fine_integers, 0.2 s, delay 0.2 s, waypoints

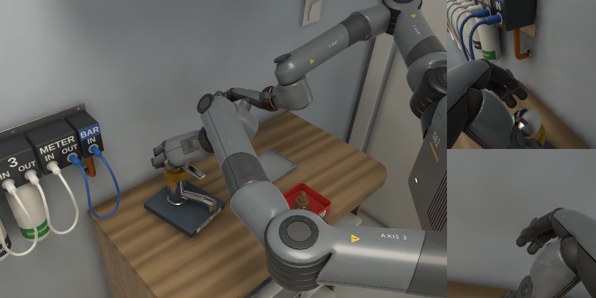R 571 -319 188, 58 21 -79, 61 -75 25, 67, tips 17 5 123, 27 88 125, 6 88 125, -16 88 121. L 664 -153 174, 30 -49 -82, -85 -52 0, 56, tips 17 -11 124, 27 -83 124, 6 -83 125, -13 -40 67. Base. Camera 435 595 796, 11 -78 -61, -99 -16 2
57145,-31896,18774,27368,10975,10115,6658,1661,487,12338,2729,8772,12492,560,8819,12480,-1627,8796,12085,66382,-15288,17385,23922,-13351,7605,5597,1674,-1067,12362,2688,-8320,12429,560,-8307,12452,-1309,-4003,6660,0,0,0

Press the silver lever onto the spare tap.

57153,-31863,18824,27397,10982,10082,6618,1662,425,12331,2765,8750,12494,560,8830,12478,-1593,8817,12085,66414,-15485,16185,23908,-13464,7579,5581,1688,-1072,12364,2703,-8325,12427,560,-8335,12447,-1330,-4019,6644,4,0,-6
